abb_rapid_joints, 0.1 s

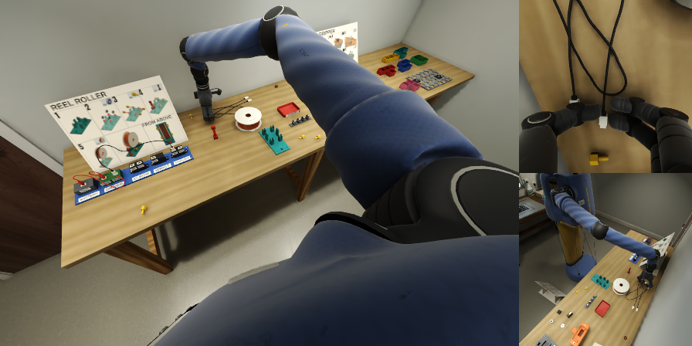R joints 90 20 -116 52 -65 14 -36, 1027 -241 853, 8 2 -100, -95 31 -7, 11, tips 0 -18 159, 15 16 159, -15 16 160. Torso joints 754. Base. Camera 122 -41 1559, 50 -29 -82, -50 -87 0
MoveAbsJ [90.4,19.8,-116.1,52.1,-64.6,14.0,-35.7], vmax, fine, tool0;
g_MoveTo 11.5;
Set_thumb [0.0,-17.8,158.6];
Set_index [15.2,15.9,159.1];
Set_middle [-15.2,16.3,159.9];
Set_torso [754.4];
Set_base [0.0,0.0,0.0];

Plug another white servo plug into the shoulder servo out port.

MoveAbsJ [90.4,19.9,-116.1,52.1,-64.5,14.0,-35.8], vmax, fine, tool0;
g_MoveTo 11.2;
Set_thumb [0.0,-15.4,158.6];
Set_index [15.2,16.1,160.7];
Set_middle [-15.2,13.7,159.8];
